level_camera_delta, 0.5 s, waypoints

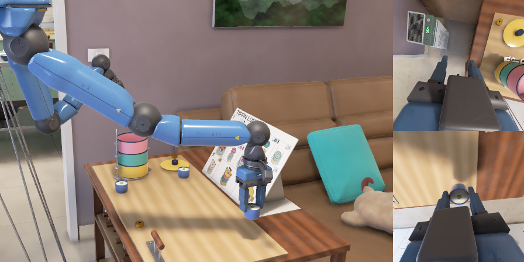R 182 617 1211, 0 100 0, 89 0 46, 47. L -311 515 1902, 30 90 31, 42 17 -89, 51. Base. Camera 1539, 1 31 95, 100 -3 0

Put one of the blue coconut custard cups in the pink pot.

R497424503500502500492 L500426500 B500500500
